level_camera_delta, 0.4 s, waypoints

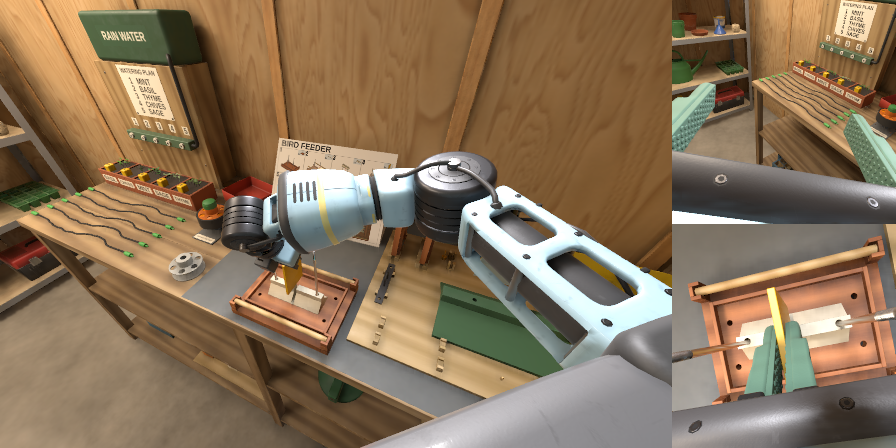R -104 438 419, 19 88 44, 91 0 -41, 5. L -609 156 15, -45 9 89, 88 17 44, 110. Base. Head -16 38. Camera 592, 0 62 79, 100 0 0

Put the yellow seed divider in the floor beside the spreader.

R502504500501500500495 L500501499 B500500500
